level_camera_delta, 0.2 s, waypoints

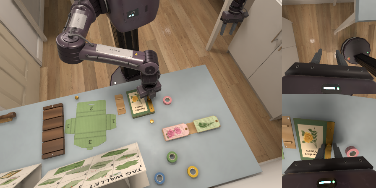R 12 811 413, 0 100 0, 91 0 41, 27. L 485 752 811, -2 98 -22, -100 -4 -9, 46. Base. Camera 849, -3 88 47, 100 4 0

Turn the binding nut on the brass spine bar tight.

R500499499500456500506 L500500500 B500500500
